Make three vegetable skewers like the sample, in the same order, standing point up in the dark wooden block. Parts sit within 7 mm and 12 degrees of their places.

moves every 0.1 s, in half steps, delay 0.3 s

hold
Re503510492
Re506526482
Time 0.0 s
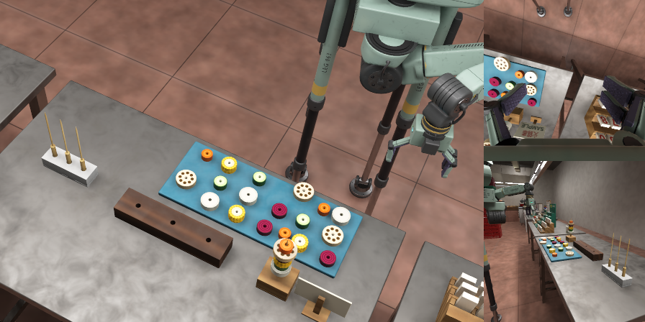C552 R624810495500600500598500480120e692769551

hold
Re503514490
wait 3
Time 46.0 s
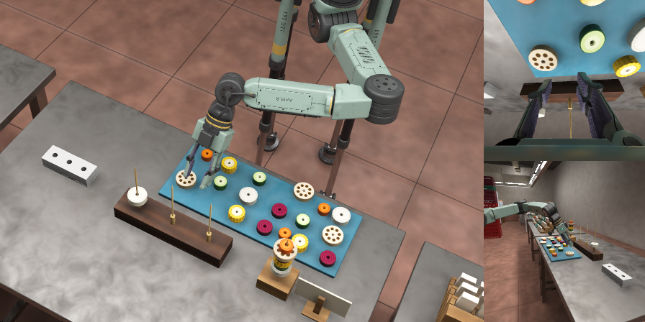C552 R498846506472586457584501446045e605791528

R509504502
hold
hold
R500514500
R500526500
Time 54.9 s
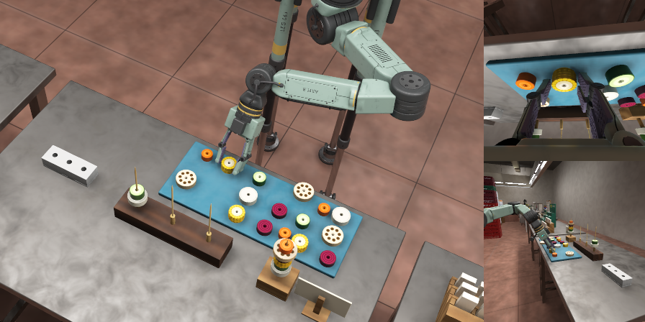C552 R516856525473586457585500447045e620792533

R500482500
R497462498
R475438486
R451428472500502500500e460472489
R431422462e439472483
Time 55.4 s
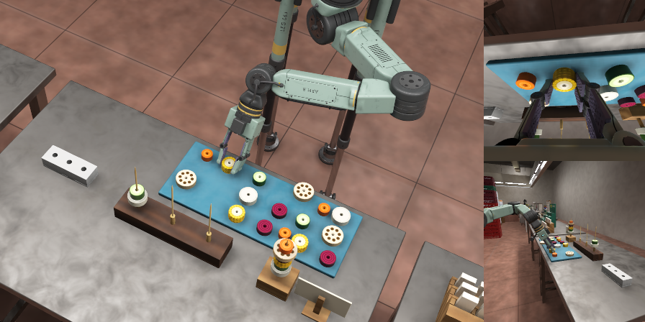C552 R516855525473586457585500447038e620791533

R423422458500502500500
R422426457500502500500
R420426456
R420428456500502500500
R419426457499504502500
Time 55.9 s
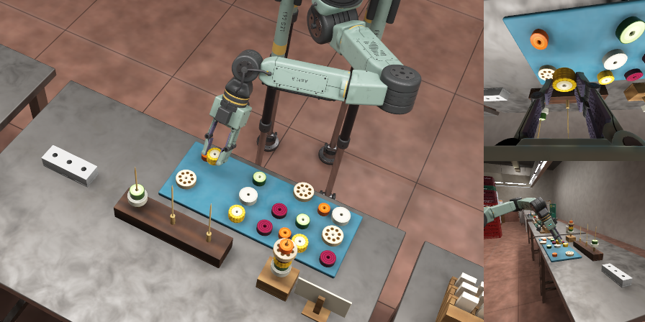C552 R501835517473587458584500446038e606782530

R422430457
R422428454
R421430452497502500500
R419432447
R424444441499502502500
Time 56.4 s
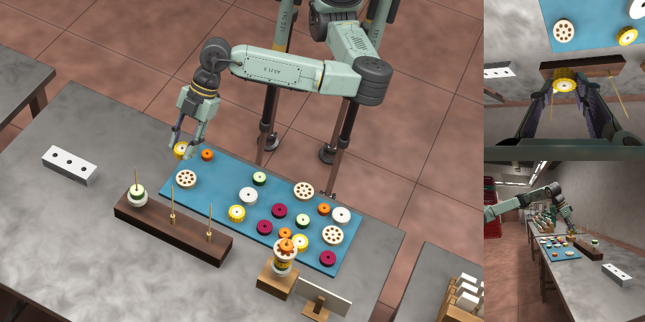C552 R481817506472587459583500444038e586775530

R431454436499502502500
R449470442497502500500
R469486458497502500500
R488498476
R496502489
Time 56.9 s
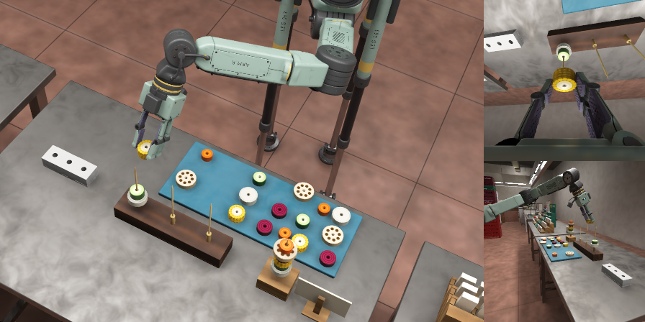C552 R462802491472587460582500442038e564772533

hold
hold
R502508501
R501516498
R501526498
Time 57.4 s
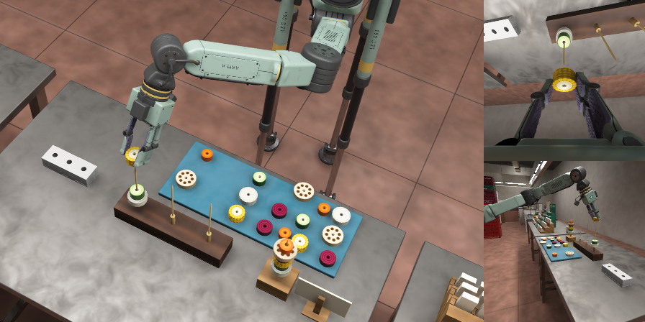C552 R459801487471587459581499442038e561773534

R501532498
R500534500
R500532500
R499542502
R499554502
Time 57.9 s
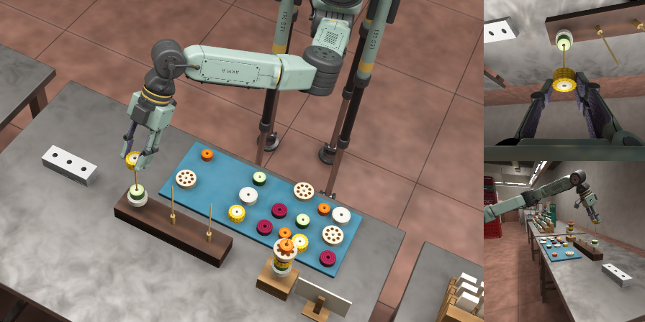C552 R460806487471586459581499442038e563775532

R499564502e505536486
R500568500
R500564500
R500556500
R499540502
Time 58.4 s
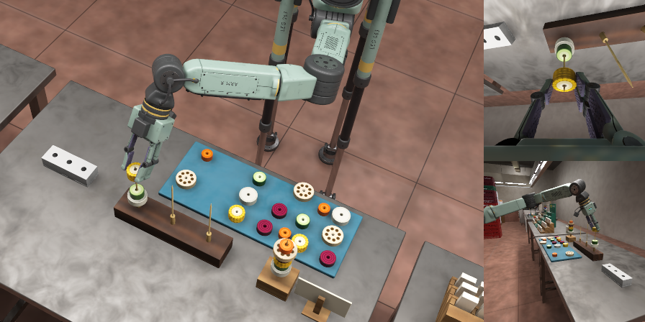C552 R459818487471586459581499442038e564780530

R500524500500500500513
R499510502
hold
hold
hold
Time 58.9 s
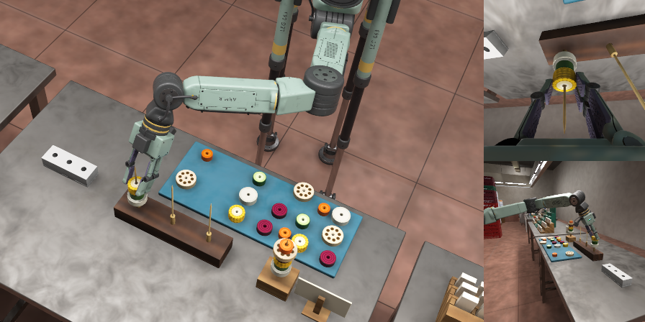C552 R459830487471586459581499442041e565786528

hold
R505500504
R510498510
R517498521
R526498528
R556506529500496500500
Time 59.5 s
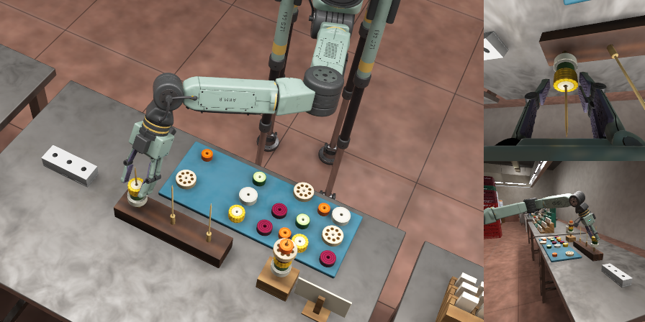C552 R460831488471586459581499442051e566786528

R587512519500490500500
R611520507500490500500
R617524499502492501500
R618528495503492500500
R616528494501490498497e605514511
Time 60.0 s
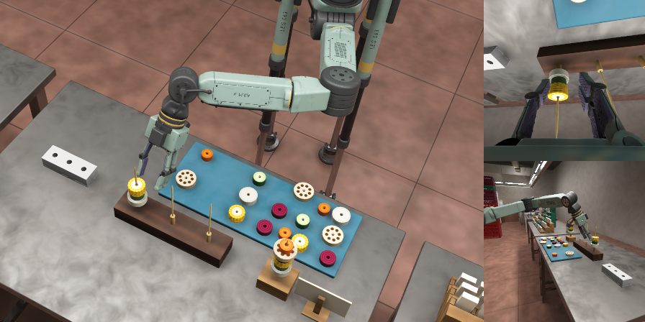C552 R473832494473586457584499445051e583784527

R619528494501490498497
R619528494501490498500
R619528494501490498500
R618526495501490498500
R616526494503490500500
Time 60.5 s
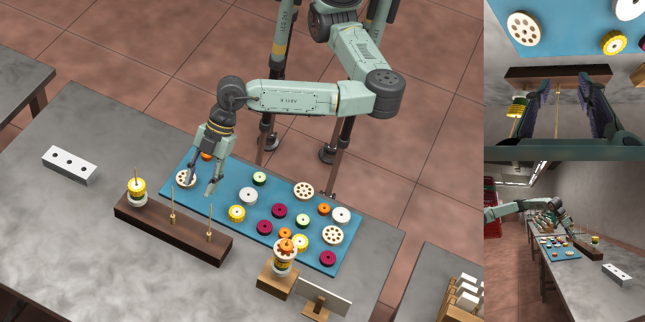C552 R503838493475586455587500451048e611787531

R617526492501490498500
R615528493501490498500e588520553
R608526495500490500500e581524555
R582520495
R558512497501496498500
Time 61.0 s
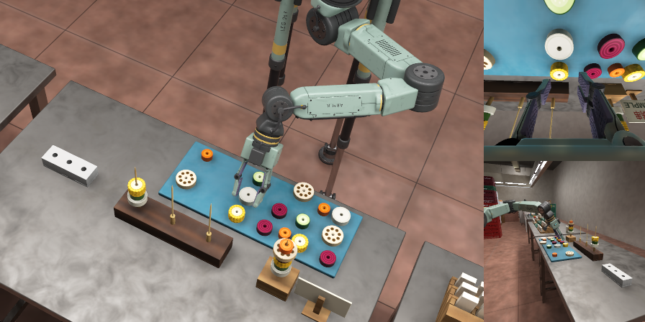C552 R530844492479586454591500458048e631789539

R528506499
hold
hold
hold
R500514500
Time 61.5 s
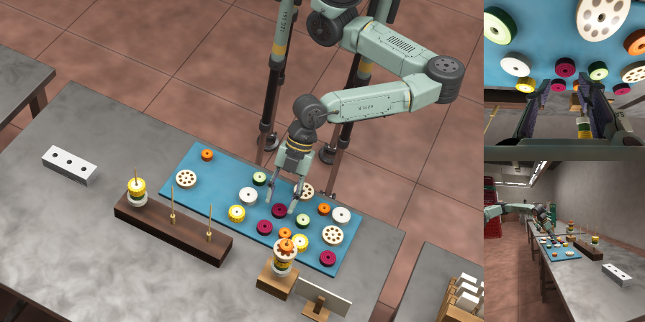C552 R549849491482587453593500463048e645793550

R500526500
R498534499
R498530499
R500520500
hold
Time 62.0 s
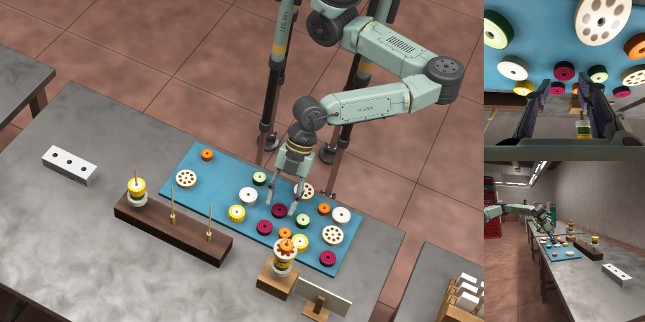C552 R549851491482587454593500463048e645794550

hold
R500500500500500500486
hold
hold
hold
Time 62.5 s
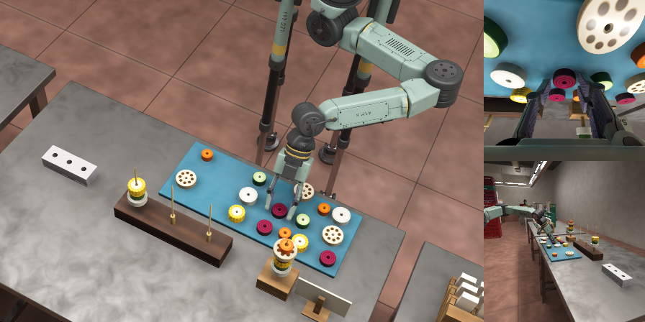C552 R549855491482587453593500463048e645796549

hold
hold
R500500500500500500495
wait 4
R500482500
R497462500
R483436499500502500500
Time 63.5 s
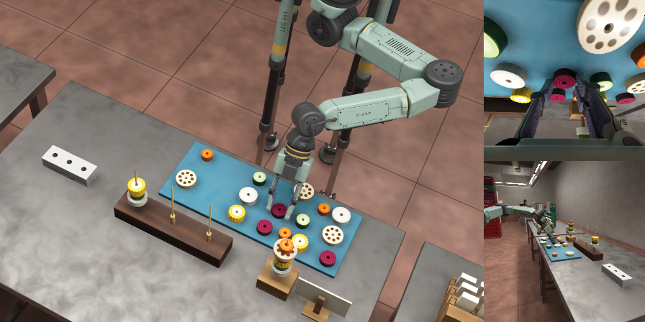C552 R549856491482587453593500463039e645796549

R463420499500506500500
R438418498500510500500
R420428496500510500500e438468459
R407442496500508500500
R401450497500506500500
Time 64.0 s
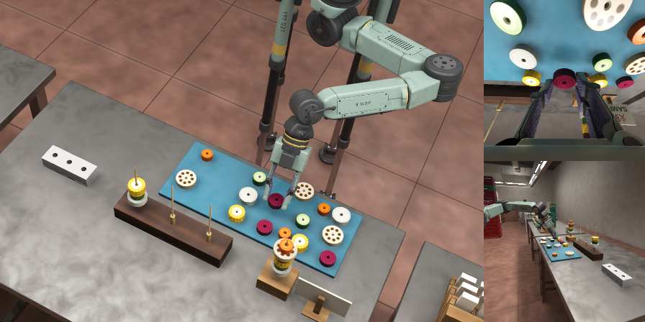C552 R542840491480587454592500460039e640788547

R398454497499506502500
R400454496499506502500
R398454494499508502500
R397454496497508500500
R398456497498508499500
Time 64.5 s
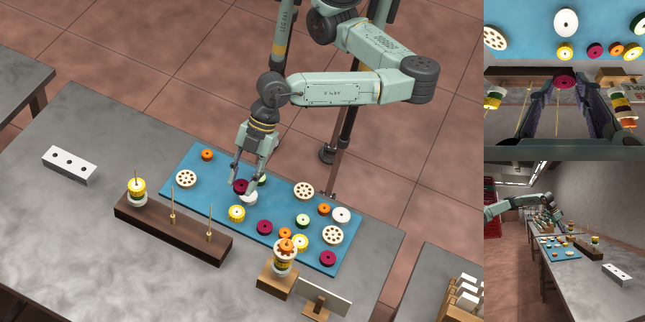C552 R517827490477587456589500454039e619780536

R398456497500508500500
R401456497499508502500
R400454496499506502500
R400454496499506502500
R398456497499508502500
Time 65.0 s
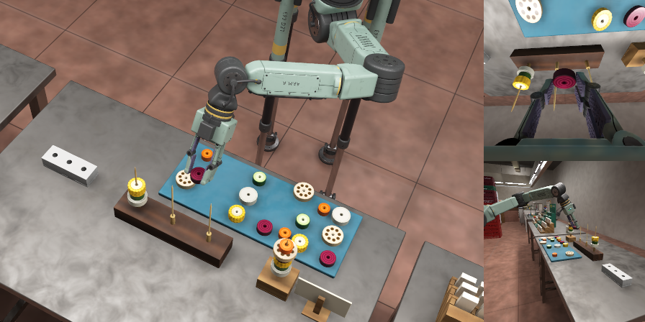C552 R493816489475587458586500449039e599776531

R401458497499508502500
R410460496497506500500
R430468496497504500500
R457480497497504500500
R480490497
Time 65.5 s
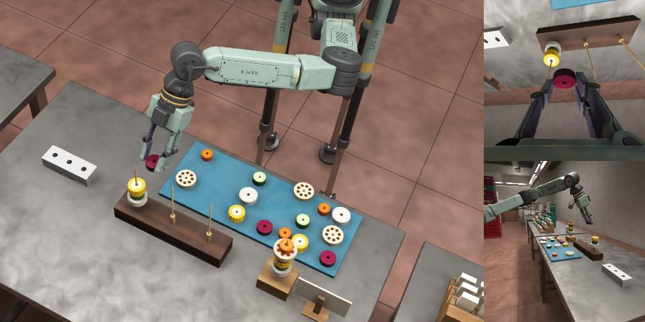C552 R465804488472587459582500443039e568772533

hold
hold
hold
R500506500
R500516500
R501526498
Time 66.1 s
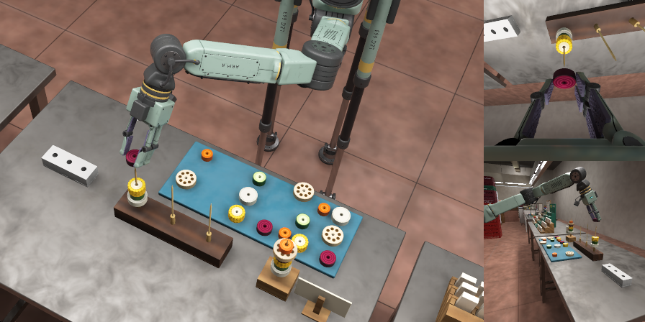C552 R459801487471587459581499442039e562771534

R501530498502500501500
R501530498
R500532500
R499546502
R499560502e508532486
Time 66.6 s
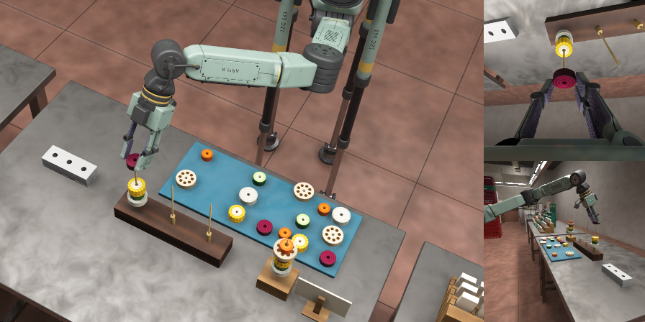C552 R459806487471587459581500442039e563774533

R499566502
R499562502
R499546502
R500526500500500500510
R500512500500500500509
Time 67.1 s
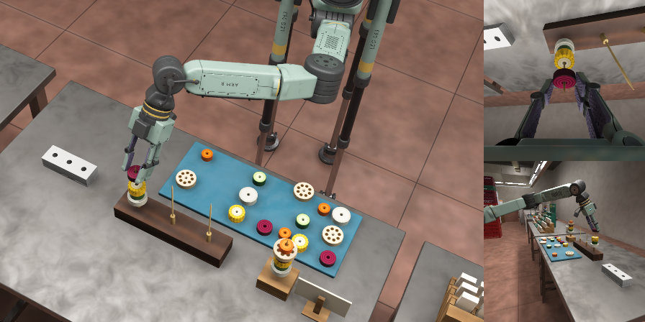C552 R459818487471587459581500442039e564779530

hold
hold
hold
hold
R514498521
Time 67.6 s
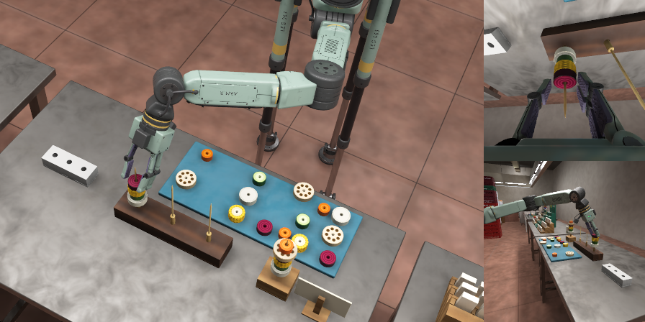C552 R459825487471587459581500442048e565782529

R528498539500500500504
R543512549
R552532548500498500506
R559552548
R560558547501500498503
R562562548503500500500
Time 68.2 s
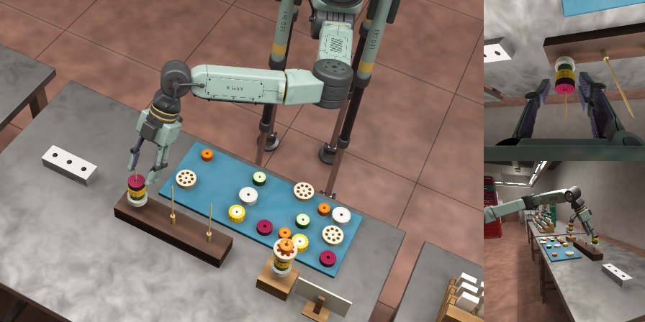C552 R465826495471586459581500442053e575781528

R561564545503500500503
R558562543
R552554538
R536538528
R525526520
